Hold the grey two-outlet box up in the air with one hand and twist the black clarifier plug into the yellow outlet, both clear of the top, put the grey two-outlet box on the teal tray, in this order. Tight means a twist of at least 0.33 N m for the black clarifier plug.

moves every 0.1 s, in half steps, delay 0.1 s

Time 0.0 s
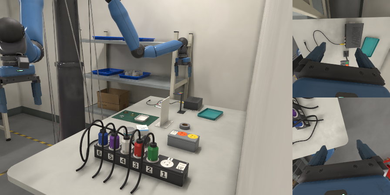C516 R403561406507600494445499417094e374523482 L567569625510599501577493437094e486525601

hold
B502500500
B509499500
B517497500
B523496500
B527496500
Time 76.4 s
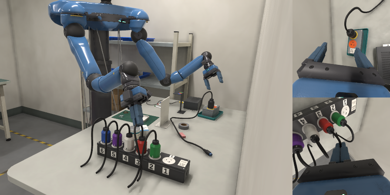C516 R495579421520572434579448467006e435563518 L612575581515573433441561553087e537576623

R499500498505496496500
R495502493516488485500
R492502490524484480500
R491502488528484478500
R493502488528484478500
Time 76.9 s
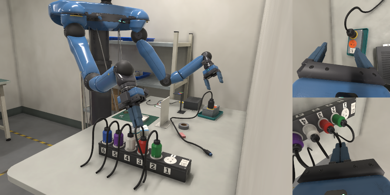C516 R495580420532577445576445466006e433561515 L612575581515573433441561553087e537576623

R495500487525484482500
R494496490518488487500
R493496494512492491500
R497494497506496493500
hold
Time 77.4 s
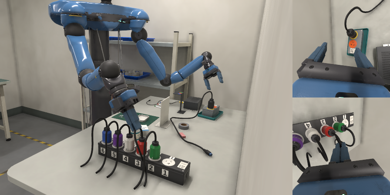C516 R494582417547581465573442464006e429555506 L612575581515573433441561553087e537576623

hold
R498494501
R496498501
R496500501500500500500
R498506501500500500518
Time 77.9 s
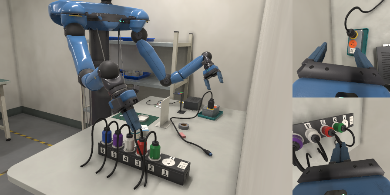C516 R494582417547581465573442464006e429555505 L612575581514573433441561553087e537576623

R501508502
R499510503
R499510503
hold
hold
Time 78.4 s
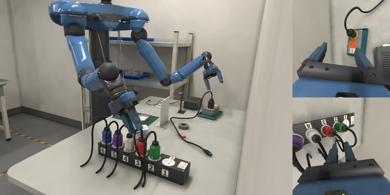C516 R493583417547581465573442464024e429555506 L612575581515573433441561553087e537576623

hold
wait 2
R497496503
R493488505
R486476509
R479464517
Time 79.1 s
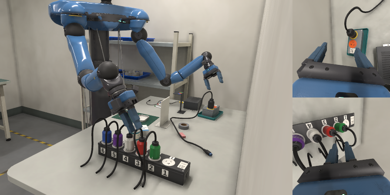C516 R493582418547581465573442464024e428556506 L612575581515573433441561553087e537576623

R471456520
R466452522
R456450525
R448446526
R446446527
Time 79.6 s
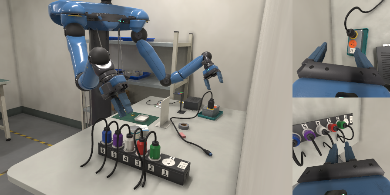C516 R483569424548581465573441464024e425560508 L612575581514572433441561553087e537576623

R450452526
R460462519
R475476512
R489488504
hold
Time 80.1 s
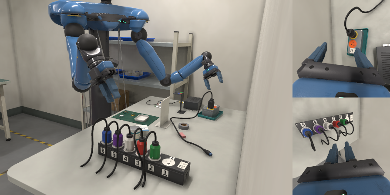C516 R472559429547581465573441464024e420561507 L612575581515572433441561553087e537576623

hold
hold
R500500500500500500540
R498500501500500500540
R499498503500500500540
R500498500500500500540
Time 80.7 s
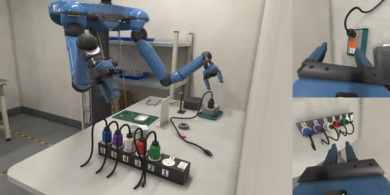C516 R472559429547581465573442464036e420561507 L612575581515572433441561553087e537576623

R500500500500500500527
R500500500
hold
hold
hold
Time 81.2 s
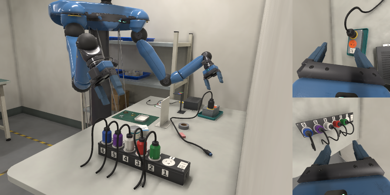C516 R472559429547581465573442464070e420561507 L612575581515572433441561553087e537576623

hold
hold
hold
hold
hold
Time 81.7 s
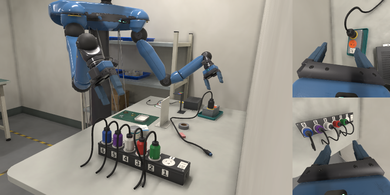C516 R472559429547581465573442464070e420561507 L612575581515572433441561553087e537576623

done
